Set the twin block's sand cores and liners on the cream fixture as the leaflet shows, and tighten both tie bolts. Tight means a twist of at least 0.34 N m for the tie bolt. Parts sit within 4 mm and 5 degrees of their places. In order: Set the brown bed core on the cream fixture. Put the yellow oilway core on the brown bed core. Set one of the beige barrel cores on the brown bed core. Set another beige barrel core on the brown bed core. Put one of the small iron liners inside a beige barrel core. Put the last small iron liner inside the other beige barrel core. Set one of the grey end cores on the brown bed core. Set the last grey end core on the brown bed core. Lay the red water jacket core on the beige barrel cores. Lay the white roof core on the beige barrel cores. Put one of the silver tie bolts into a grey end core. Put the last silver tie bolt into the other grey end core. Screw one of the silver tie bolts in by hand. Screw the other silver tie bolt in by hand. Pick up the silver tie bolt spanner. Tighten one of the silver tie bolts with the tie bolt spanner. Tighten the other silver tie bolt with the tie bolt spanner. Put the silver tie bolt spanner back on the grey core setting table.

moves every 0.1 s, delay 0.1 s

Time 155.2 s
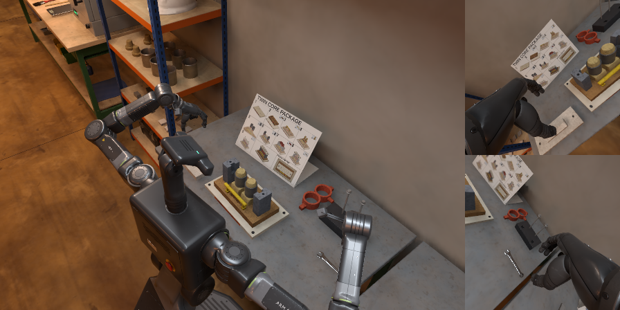C543 R592749423500600500546500589050t515514624i523579626m506580626r490540566l478539559e559733334 L456749563500600500411500455079t515500624i523406625m506406625r490460566l478461560e366733531

B499516472
B499522461
B499527452
L499501502 B498532443
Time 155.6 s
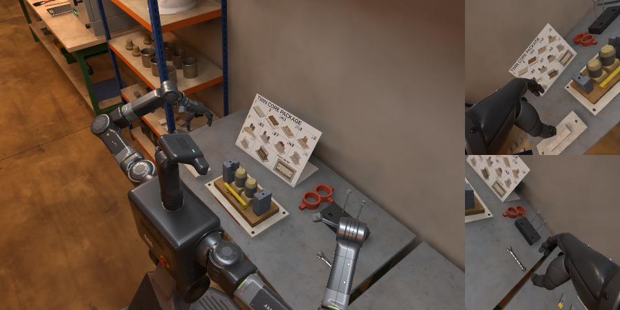C543 R587750417500600501553500585050t515514624i523579626m506580626r490540566l478539559e546733331 L462749566500600501407500462079t515500624i523406625m506406625r490460566l478461560e370733542

B498537435
B499540429
B500542426
B499543424
